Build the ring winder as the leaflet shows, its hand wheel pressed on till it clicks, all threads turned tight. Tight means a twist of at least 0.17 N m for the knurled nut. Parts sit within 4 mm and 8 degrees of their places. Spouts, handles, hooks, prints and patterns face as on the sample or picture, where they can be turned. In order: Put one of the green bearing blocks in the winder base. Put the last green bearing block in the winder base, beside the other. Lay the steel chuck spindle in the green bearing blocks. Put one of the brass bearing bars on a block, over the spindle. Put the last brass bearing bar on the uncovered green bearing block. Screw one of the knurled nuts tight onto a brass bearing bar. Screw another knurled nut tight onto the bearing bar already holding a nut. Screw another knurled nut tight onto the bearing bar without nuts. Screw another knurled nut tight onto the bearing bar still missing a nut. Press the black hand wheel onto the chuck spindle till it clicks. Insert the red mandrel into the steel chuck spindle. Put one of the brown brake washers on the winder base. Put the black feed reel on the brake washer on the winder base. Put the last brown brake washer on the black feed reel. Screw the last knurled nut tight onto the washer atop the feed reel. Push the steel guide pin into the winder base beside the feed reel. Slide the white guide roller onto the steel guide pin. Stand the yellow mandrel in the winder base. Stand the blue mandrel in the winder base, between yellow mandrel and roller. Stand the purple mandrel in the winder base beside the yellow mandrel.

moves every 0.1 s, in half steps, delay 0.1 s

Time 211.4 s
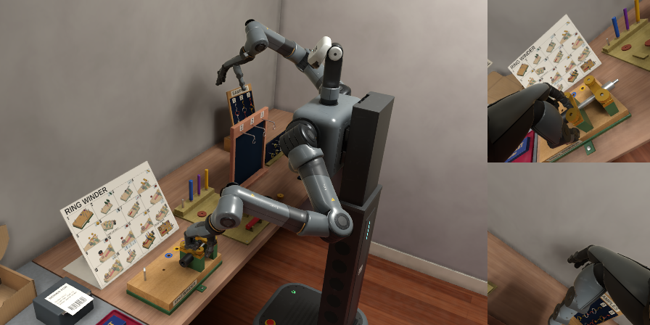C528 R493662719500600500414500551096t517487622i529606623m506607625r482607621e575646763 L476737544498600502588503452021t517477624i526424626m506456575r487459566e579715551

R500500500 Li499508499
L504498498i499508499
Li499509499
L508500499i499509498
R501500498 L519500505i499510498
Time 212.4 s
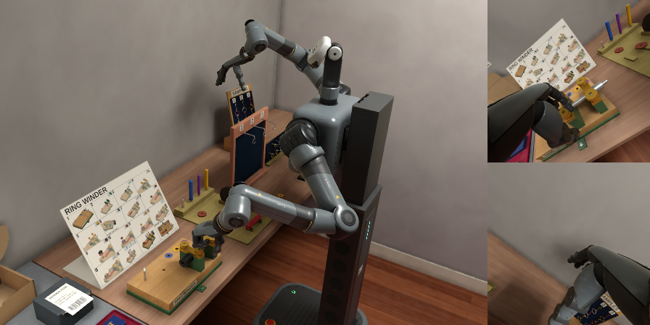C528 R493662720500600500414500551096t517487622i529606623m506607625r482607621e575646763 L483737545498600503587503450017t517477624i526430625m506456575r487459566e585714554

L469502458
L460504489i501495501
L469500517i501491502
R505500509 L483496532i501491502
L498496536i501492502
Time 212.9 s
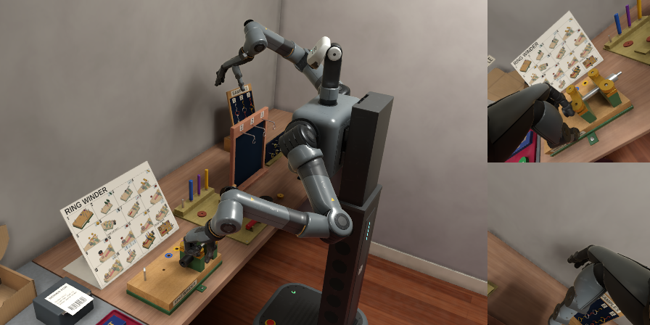C528 R492662718500600500414500551096t517487622i529606623m506607625r482607621e575646763 L476738539498600502588503453013t517477624i525438623m506456575r487459566e579714550

L505498536i501491502
L510500530i501496500
Li500502500
Li500503499
R498498493 L502502494i500504499
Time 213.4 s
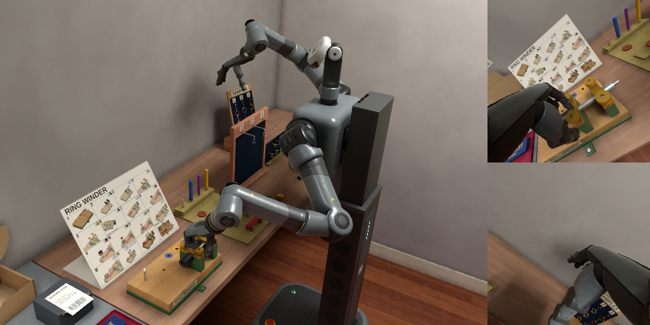C528 R494662720500600500414500551096t517487622i529606623m506607625r482607621e575646764 L476737545498600502588503452020t517477624i526426626m506456575r487459566e579715551

L502502494i500505499
Li500506499
L510498500i500507499
R501500498 L520500503i499508499
L529500502i499510499
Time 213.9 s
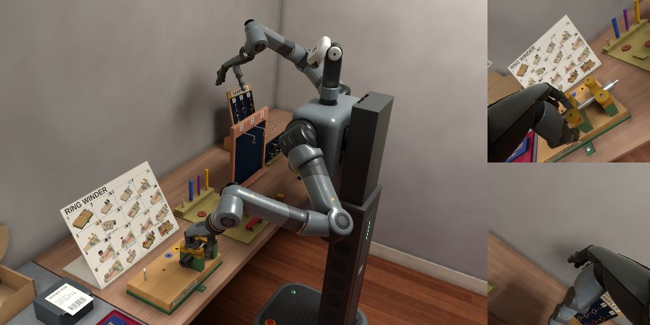C528 R493662719500600500414500551096t517487622i529606623m506607625r482607621e575646763 L477737545498600502588503452020t517477624i526425625m506456575r487459566e580715551

L535500491i499512499
L531500476i499514498
L520502457i499517497
L499502446i499519497
L470502447i499515497
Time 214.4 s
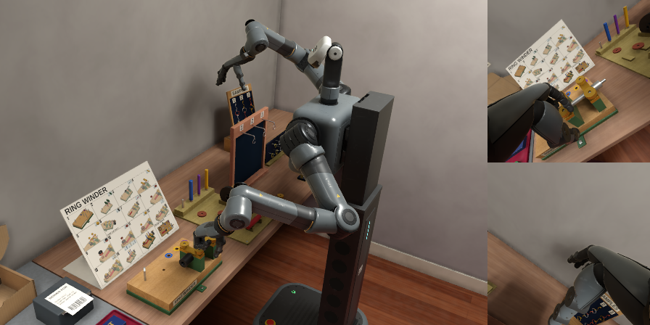C528 R494662720500600500414500551096t517487622i529606623m506607625r482607621e575646763 L484737543498600502587503450016t517477624i525434624m506456575r487459566e585714554

L457506484i500499500
R498502503 L465502516i501492501
L483496532i501491502
L498494536i501492502
R506498502 L503498538i501492502
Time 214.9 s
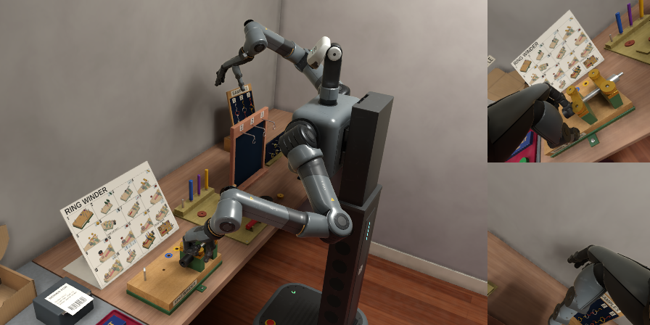C528 R492662718500600500414500551096t517487622i529606623m506607625r482607621e575646763 L475738540498600501588503453015t517477624i525435624m506456575r487459566e579714550

Li500498500
Li500502499
R502500501 L506498502i500504499
R496500495 L505500496
Li500506499
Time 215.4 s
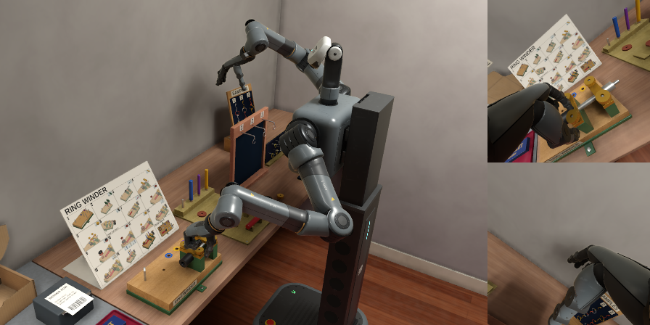C528 R493662719500600500414500551096t517487622i529606623m506607625r482607621e575646764 L476737545498600502588503452020t517477624i526426625m506456575r487459566e580715551

L506500499
L512498504i499508499
R503498500 L519500505
L524500501i499510499
L525500494i499511498
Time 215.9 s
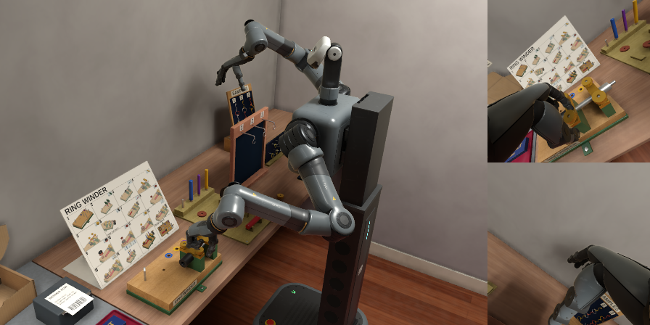C528 R493662719500600500414500551096t517487622i529606623m506607625r482607621e575646763 L478737546498600502587503452020t517477624i526425626m506456575r487459566e581714552

L525500487i499513498
L523500477i499514497
L518500466i499515497
L506500459i499512497
L491502465i500502500
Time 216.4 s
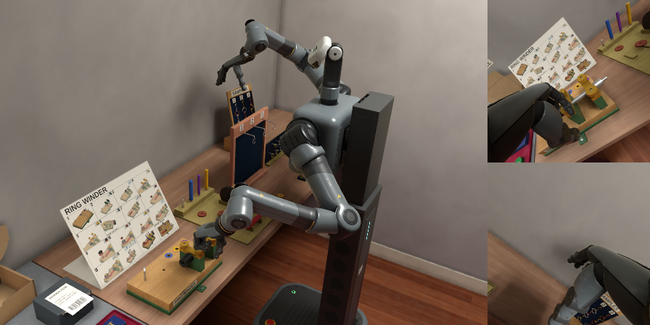C528 R493662719500600500414500551096t517487622i529606623m506607625r482607621e575646763 L484737542498600502587503452014t517477624i525438623m506456575r487459566e586713554

L481502478i501494502
L475500490i501492502
R502500507 L473498502i501493501
L475498509
L479502517i501494501
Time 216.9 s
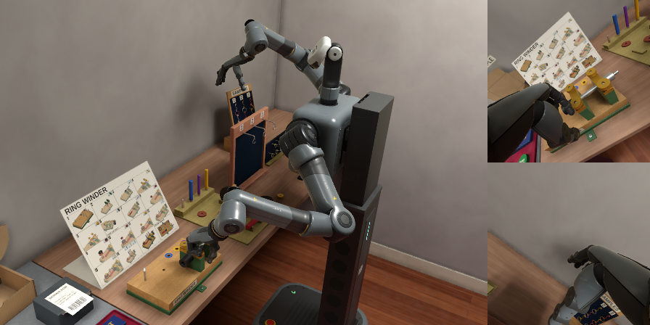C528 R493662719500600500414500551096t517487622i529606623m506607625r482607621e575646763 L478737538498600502588503452014t517477624i525436624m506456575r487459566e581713550

L486502525i501492502
L494500528i501492502
L502500527i501495501
R502500501 L509502525
L515502517i500501500e510508513
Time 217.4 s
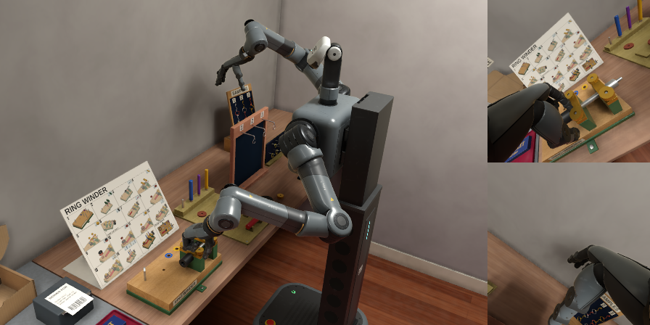C528 R493662719500600500414500551096t517487622i529606623m506607625r482607621e575646764 L475737543498600502588503452019t517477624i526426626m506456575r487459566e579714550

L517500511i500503500
L518500503i500505499
R501500498 L521500499i500507499
R501500498 L523500493i499509498
L521500499i499512498
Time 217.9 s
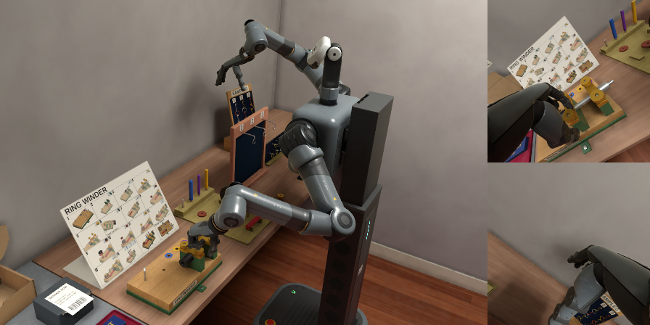C528 R493662719500600500414500551096t517487622i529606623m506607625r482607621e575646763 L479738546497600502587503452022t517477624i526421626m506456575r487459566e582715553

L513500513i499515498
L497500518i499516498
L473500509i499510498
L459500501i500501500
R499500502 L466500489i501495501
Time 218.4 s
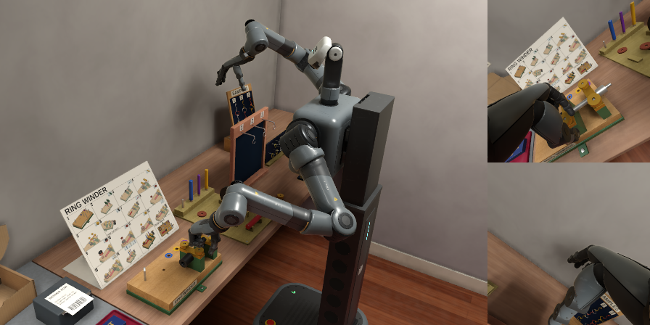C528 R493662718500600500414500551096t517487622i529606623m506607625r482607621e575646763 L478737548498600502587503452014t517477624i525438623m506456575r487459566e582715553

L481500483i501494501
L494500488i501495501
Li500497501
Li500499500
hold
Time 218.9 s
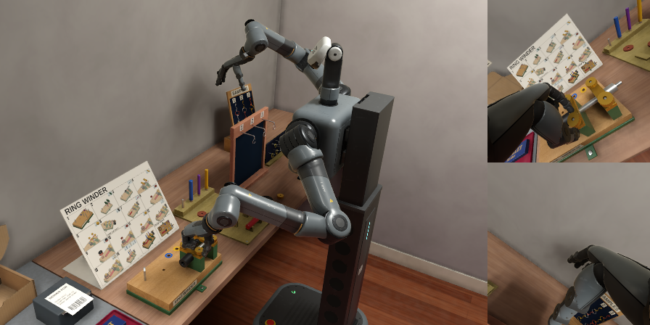C528 R493662718500600500414500551096t517487622i529606623m506607625r482607621e575646763 L474737546498600502588503452017t517477624i526430625m506456575r487459566e578715551

hold
L509502492
L517502488
L519500495
L519500505i500504500
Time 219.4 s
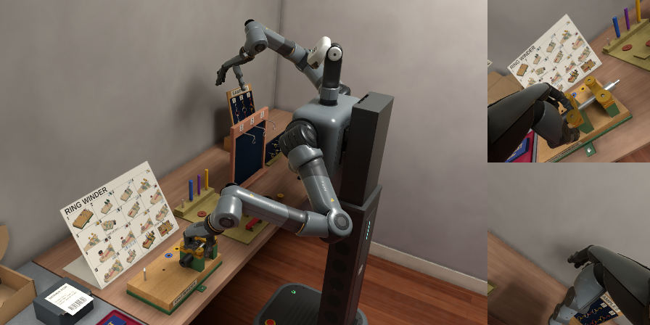C528 R493662719500600500414500551096t517487622i529606623m506607625r482607621e575646763 L476738545498600502588503452019t517477624i526426625m506456575r487459566e579715551

L521500506
L523500500i499509499
L523500490i499510499
L521500483i499512498
R501500496 L518500473i499514498
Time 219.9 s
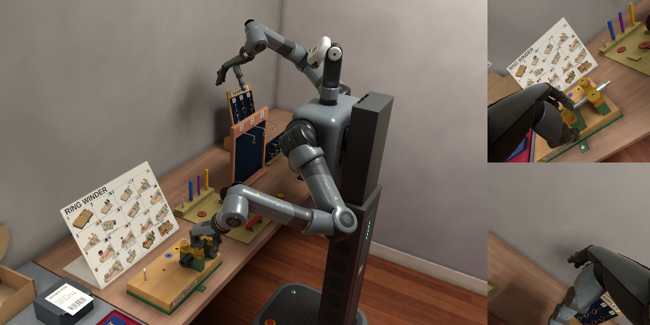C528 R493662719500600500414500551096t517487622i529606623m506607625r482607621e575646763 L481737546497600502587503451021t517477624i526423626m506456575r487459566e584715554

L516502467498498499500i499516497
R499498492 L517502478i499518497
L516502492i499519496
L496502515i499513497
R500500500 L474500533i501496501
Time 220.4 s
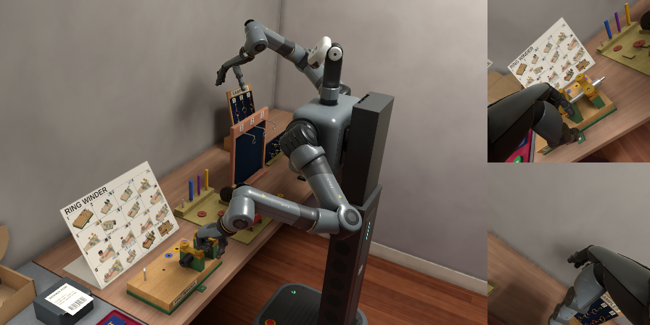C528 R493662718500600500414500551096t517487622i529606623m506607625r482607621e575646763 L485738544498600502588503452013t517477624i525440623m506456575r487459566e587714555

L458498528i501491502
R501502508 L452498513i501490502
L461500495
L476502482
R502498497 L491500485
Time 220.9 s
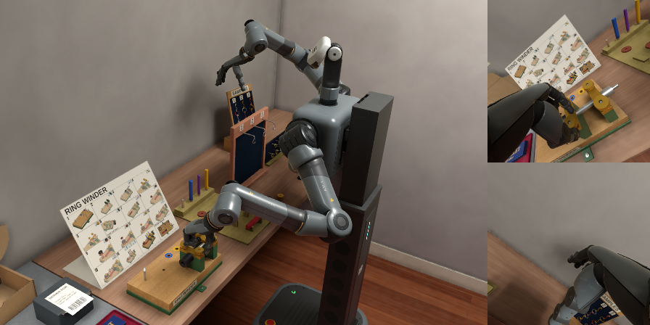C528 R493662719500600500414500551096t517487622i529606623m506607625r482607621e575646764 L474738548498600502588502452017t517477624i526431625m506456575r487459566e579715551

L499498494
R500500503
hold
Lt500496500i500502500
Lt500494500i500504500
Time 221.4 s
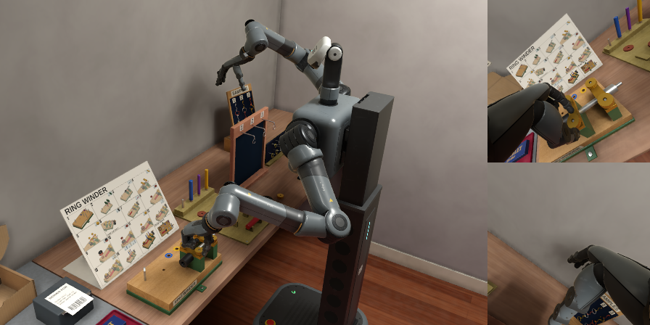C528 R493662719500600500414500551096t517487622i529606623m506607625r482607621e575646764 L474738546498600502588503452017t517477624i526431625m506456575r487459566e578715551

Li500505500
R500500500 Lt499500500i500505500
Lt500499500i500501500
Lt501483495i499514495m500500499r500500499
Lt504467488i498527487m500500497r500500497
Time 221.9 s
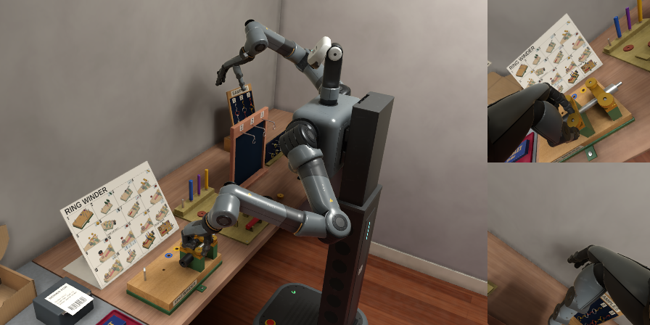C528 R493662719500600500414500551096t517487622i529606623m506607625r482607621e575646763 L474738546498600502588503452013t517475624i525435625m506456575r487459566e578715551

Lt505458480i497536480
L500500500500502500500t506459481m500500497r500500497
L500500500500516500500i497536480m500500497r500500497
L500498500500528500500m500500497
L500498500500534500500t510461481m500500497r500500497
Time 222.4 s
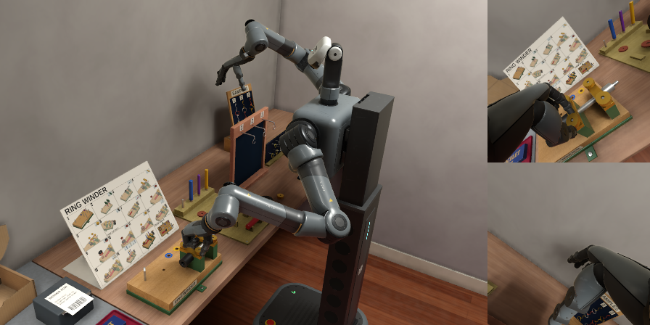C528 R493662719500600500414500551096t517487622i529606623m506607625r482607621e575646763 L474738546498600502584503445009t513471623i525437624m506456570r487459562e577715550

L498500499500536500500
L500500500500534500500m500500497r500499497
L500498500500534500500
L499498502500526500500
L502500501500516500500i497537479m500500497r500499498
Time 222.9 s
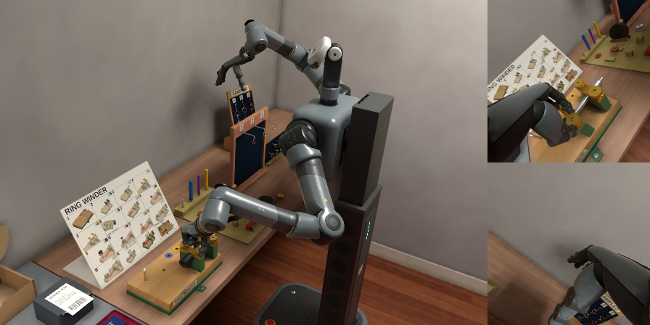C528 R493662719500600500414500551096t517487622i529606623m506607625r482607621e575646763 L474738546499600502563503423009t516471623i525436624m506456566r487458558e571712545

L502500501500512500500
L502500501501512498500
L502500501501514498500
L502500501500514500500
L502500501498512499500
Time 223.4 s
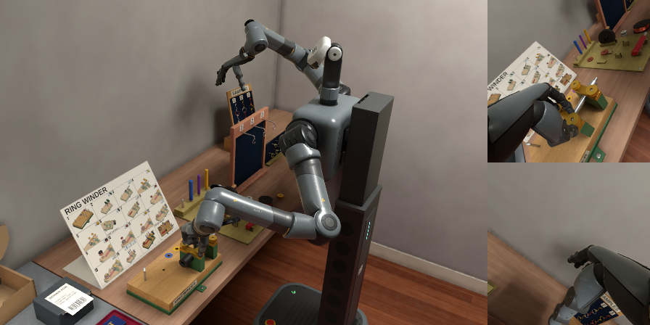C528 R493662719500600500414500551096t517487622i529606623m506607625r482607621e575646763 L474738547499600503553503415009t517471623i525436624m506456563r486457556e568711543

L502500501498510499500
L502500501500512500500
L502500501500512500500
L500500500500498500500
hold
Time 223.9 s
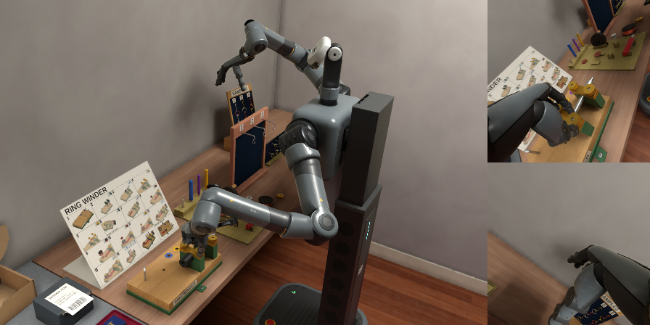C528 R493662719500600500414500551096t517487622i529606623m506607625r482607621e575646763 L474738547499600502547502412009t518472623i525436624m506456563r486457556e566710542

hold
hold
hold
L502498501500512500500
L503498502500520500500
hold
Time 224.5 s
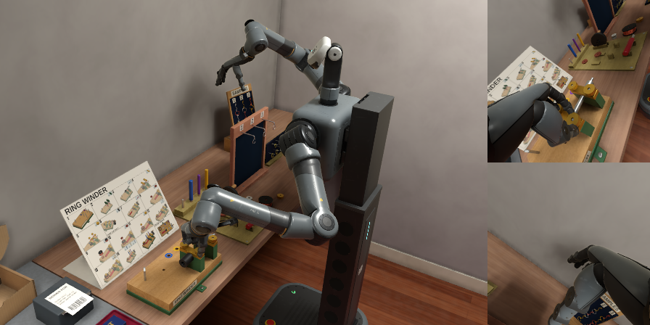C528 R493662719500600500414500551096t517487622i529606623m506607625r482607621e575646763 L474738547499600503545503411009t518471623i525436624m506456563r486457556e566710542

L503498502500506500500
L502498501500498500500
hold
hold
hold
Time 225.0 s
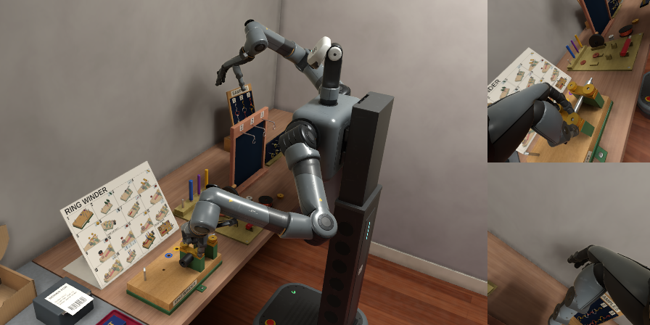C528 R493662719500600500414500551096t517487622i529606623m506607625r482607621e575646763 L474738547499600503544503410009t518472623i525436624m506456563r486457556e565710542

hold
L502498501500504500500
L503498502500506500500
L503498502500506500500
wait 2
L502498501500500500500
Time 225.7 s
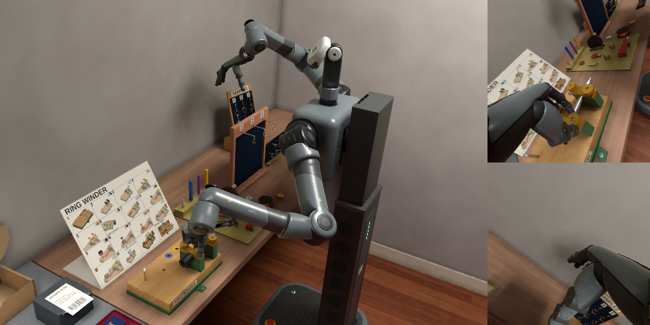C528 R493662718500600500414500551096t517487622i529606623m506607625r482607621e575646763 L474738547499600503542503409009t518472623i525436624m506456563r486457556e565710541

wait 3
Lt504466485i497533483m500499500
Lt501485496i499515495
Lt500501500i500499500m500501500
Lt500501500m500501500
Lt500501500i500498500
Lt500501500i500499500
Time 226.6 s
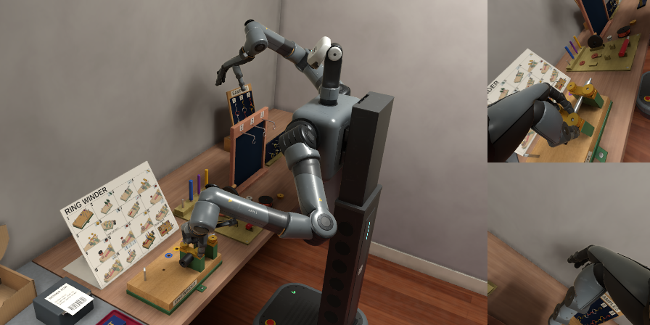C528 R493662719500600500414500551096t517487622i529606623m506607625r482607621e575646763 L474738547499600503543503410013t518474624i525434625m506456563r486457556e565710541

Lt500504500i500496500m500500501r500500501
Lt500509499i501491500m500500505r500501505
Lt500507500i501493500m500500508
Li500497500m500500508r500501505
Lt499500500m500500506r500501505
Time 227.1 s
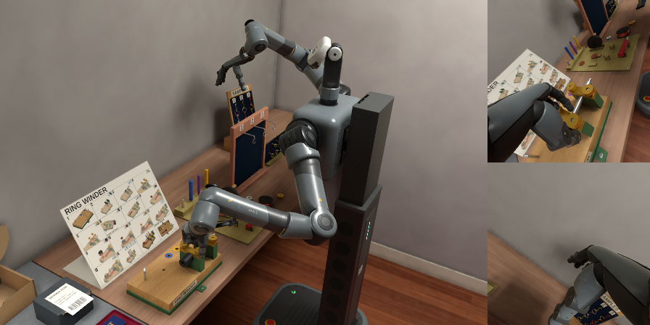C528 R493662719500600500414500551096t517487622i529606623m506607625r482607621e575646763 L474737547499600503542503409025t517482623i526426625m506456569r487458561e565710541

L500490500r500501505
L502476501500502500500m500500502
L502452501
L502430501r500500501
L500420500
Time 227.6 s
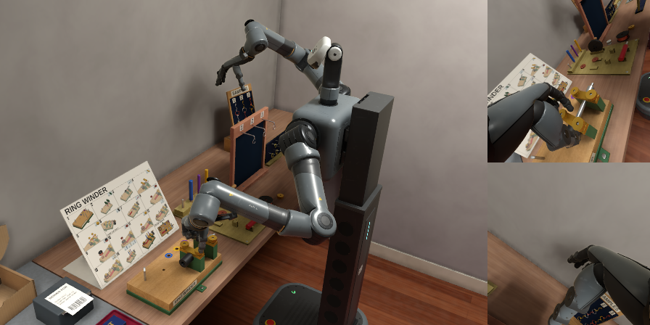C528 R493662719500600500414500551096t517487622i529606623m506607625r482607621e575646763 L474730547499600503542503409024t517482623i526426625m506456574r487460566e564708540

L500422500
L500450500
L500488500500500500500
L500506500
hold
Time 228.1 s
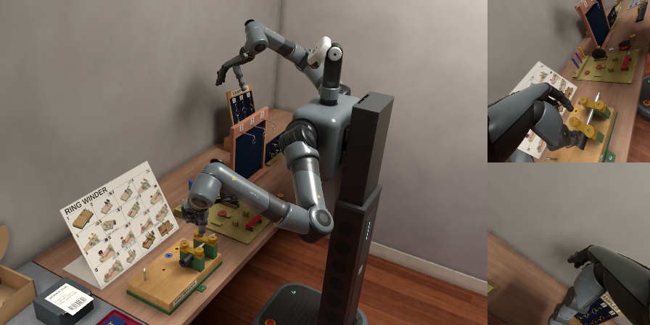C528 R493662719500600500414500551096t517487622i529606623m506607625r482607621e575646763 L474717547499600503541503409024t517482623i526426625m506456574r487460567e561704537

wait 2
B500500498
B500500491
B500500479
B500500466
R502500504 L499498504 B500500454
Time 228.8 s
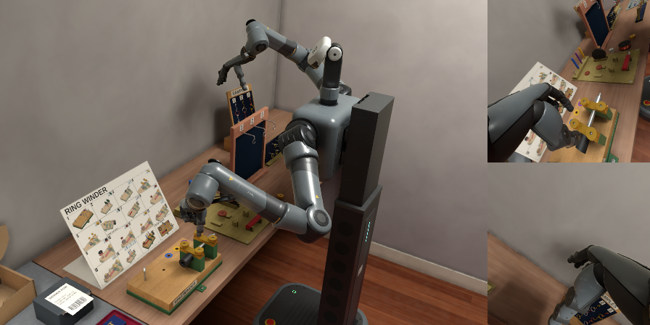C528 R496662722500600500416500554096t517487622i529606623m506607625r482607621e582646764 L470718551499600503538503408024t517482623i526426625m506456574r487460567e556704539

B500500445
B500500438
R502500501 B500500432
L500500500 B500500427
B500500424
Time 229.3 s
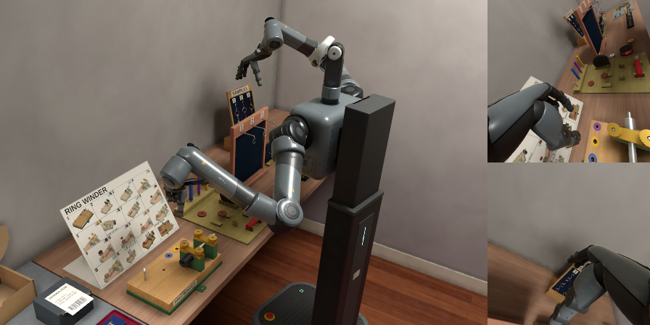C528 R515662740500600500429500570096t517487622i529606623m506607625r482607621e605646764 L455717578500600503519503402024t517482623i526426625m506456574r487460567e537704547

L500500503 B500500423
B500500425
B500500428
B500500434
B500500441
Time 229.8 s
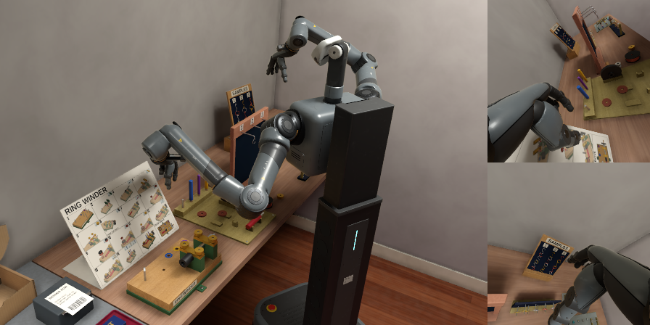C528 R546662758500600500451500587096t517487622i529606623m506607625r482607621e640646755 L443717620501600503490503401024t517482623i526426625m506456574r487460567e513704567

L500500497 B500500451
B500500461
L500500497 B500500472
L500500497 B500500483
R497500498 L501500496
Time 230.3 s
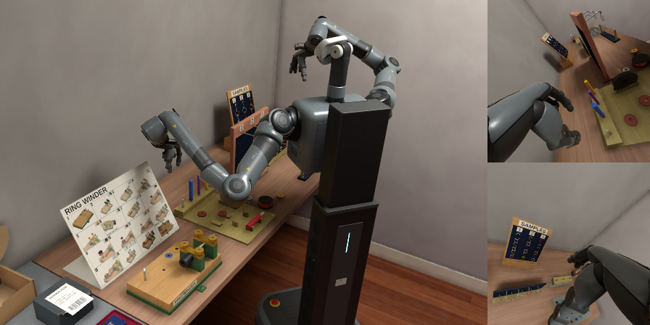C528 R568662764500600500468500595096t517487622i529606623m506607625r482607621e660646745 L442717646501600502473502404024t517482623i526426625m506456574r487460567e502704582

L500500497 B493500500
B481500502
B468500501
B458500501
B450500501
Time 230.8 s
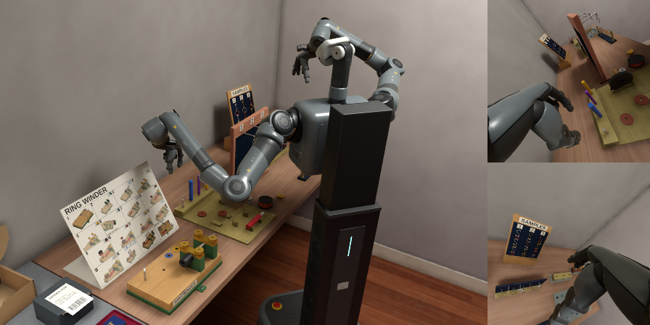C528 R571663759501600499469501595096t517487622i529606623m506607625r482607621e663646737 L444718641501600502471502404024t517482623i526426625m506456574r487460567e504704576

B444500501
B439500501
B436500501
B437500501
B439500501
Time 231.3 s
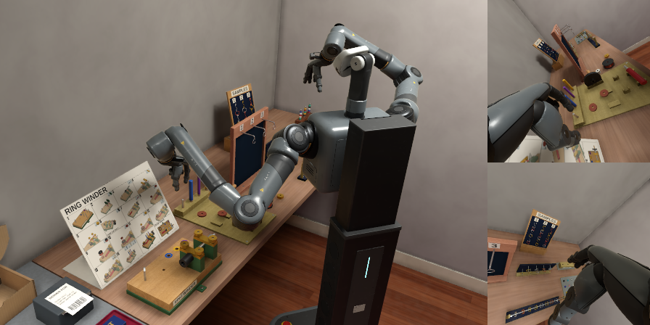C528 R581663727500600500468500595096t517487622i529606623m506607625r482607621e672646707 L454717610501600502472503404024t517482623i526426625m506456574r487460567e514704545

B443500500
B449500500
B457500500
B467500500
B479500500
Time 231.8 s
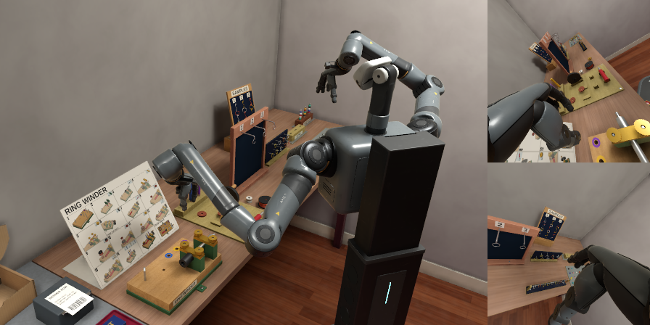C528 R590662698500600500468500595096t517487622i529606623m506607625r482607621e682646679 L464717581501600503472503404024t517482623i526426625m506456574r487460567e523704517

B491500500
B498500505
B501500514
B501500527
R498496496 L499500494 B500500539
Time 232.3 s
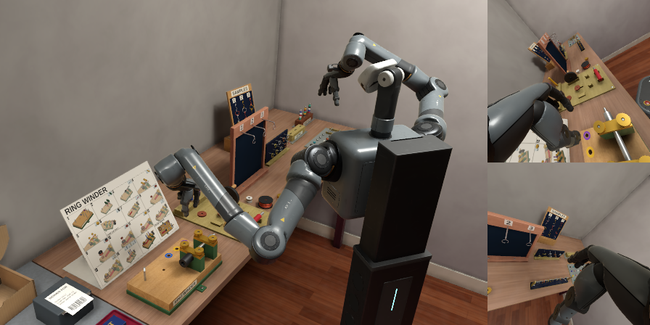C528 R590663693500600500467500594096t517487622i529606623m506607625r482607621e682646675 L465717574501600502474502404024t517482623i526426625m506456574r487460567e526704510

L499500492 B499500550
B500500559
R498502499 B500500565
L502500501 B500500570
R500500500 B500500575
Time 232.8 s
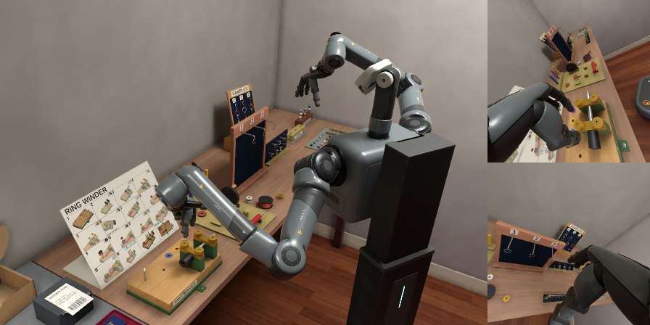C528 R566662685500600500449500586096t517487622i529606623m506607625r482607621e659646686 L467717544501600503493503400024t517482623i526426625m506456574r487460567e539704494

B500500578
L500500497 B500500578
B500500575
B500500570
B500500565
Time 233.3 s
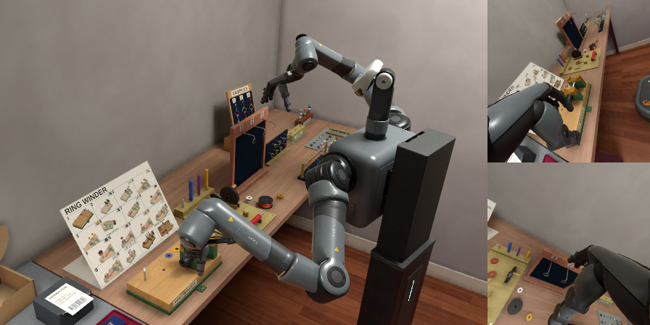C528 R534662666500600500427500568096t517487622i529606623m506607625r482607621e624646693 L481718502500600503522503402024t517482623i526426625m506456574r487460567e564704475

B500500558
B500500548
L499500502 B500500538
B500500527
R502500504 B500500515
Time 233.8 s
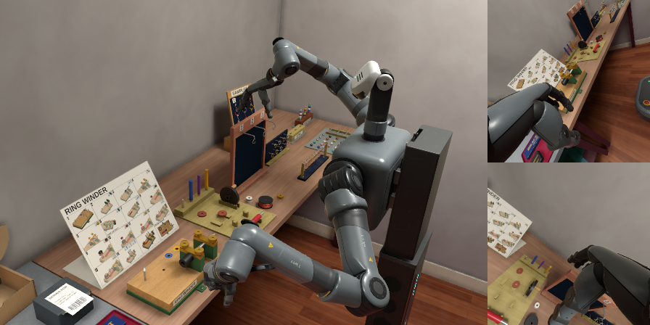C528 R516662647500600500414500551096t517487622i529606623m506607625r482607621e598646692 L497718476499600503541503409024t517482623i526426625m506456574r487460567e584704466

L499498504
hold
hold
hold
hold
